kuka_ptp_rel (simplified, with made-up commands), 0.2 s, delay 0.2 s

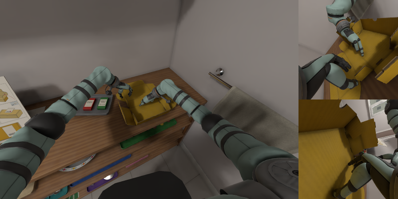R joints 46 28 -29 70 99 -78 -69, 571 -111 873, 42 12 -90, -23 97 2, 52, tips 13 -7 102, 13 80 106, 6 36 62. L joints 70 18 -44 51 97 -78 -22, 602 10 940, 5 7 -100, -25 97 5, 35, tips 13 -16 105, 18 -63 106, 4 -63 106. Torso joints 292. Base. Head -13 43. Camera 110 -19 1421, 66 -17 -74, -23 -97 2

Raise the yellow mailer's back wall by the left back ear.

R: GRIP(51.7)
L: PTP_REL {A1 -0.89, A2 -1.22, A3 0.02, A4 -2.18, A5 -0.95, A6 1.82, A7 -2.47}
L: GRIP(19.3)
L: SET_thumb({thumb_x 0.0, thumb_y -1.2, thumb_z 0.0})
L: SET_index({index_x 0.0, index_y 2.7, index_z 0.1})
L: SET_middle({middle_x 0.0, middle_y 2.6, middle_z 0.1})
